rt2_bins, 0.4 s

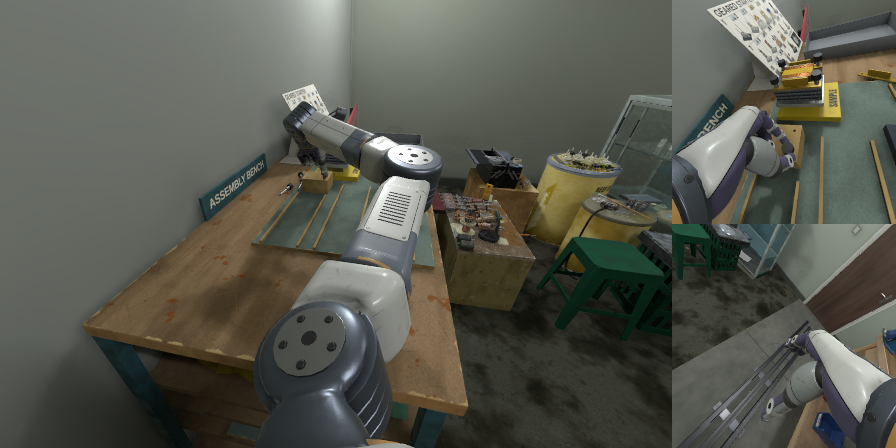R 625 1 110, 0 0 -100, 100 0 0, 96, tips 15 -12 123, 21 106 124, 4 106 125, -13 107 122, -28 104 102. L 122 910 82, 32 12 -94, 20 -98 -5, 6, tips 15 -32 124, 16 -61 125, 7 -44 68, -10 -40 60, -21 -39 55. Base. Head 83 31. Camera 61 89 392, 10 85 -52, 99 -12 0

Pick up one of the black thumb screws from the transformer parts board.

0 128 128 128 128 128 128 0 128 128 128 128 128 128 128 128 128 128 128 128 128 128 128 128 128 134 128 128 128 255 130 115 121 131 140 120 128 128 126 128 127 127 128 127 126 128 128 128 128 128
